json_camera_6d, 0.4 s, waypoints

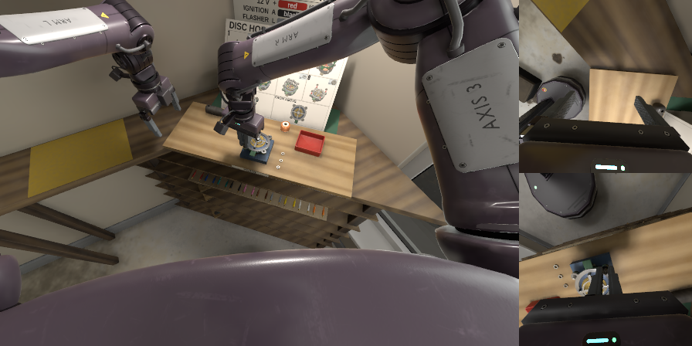R -46 -97 644, -1 50 87, -88 -41 23, 9. L -297 -173 650, 0 50 86, 31 -82 48, 110. Base. Camera 589, 0 -50 -86
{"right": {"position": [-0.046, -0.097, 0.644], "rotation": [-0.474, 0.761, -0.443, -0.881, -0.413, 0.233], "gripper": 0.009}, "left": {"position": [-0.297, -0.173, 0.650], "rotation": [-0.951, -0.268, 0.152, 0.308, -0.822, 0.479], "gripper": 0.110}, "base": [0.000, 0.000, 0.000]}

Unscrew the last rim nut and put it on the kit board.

{"right": {"position": [-0.046, -0.100, 0.639], "rotation": [-0.447, 0.773, -0.451, -0.895, -0.389, 0.220], "gripper": 0.000}, "left": {"position": [-0.297, -0.173, 0.651], "rotation": [-0.951, -0.268, 0.152, 0.308, -0.822, 0.479], "gripper": 0.110}, "base": [0.000, 0.000, 0.000]}
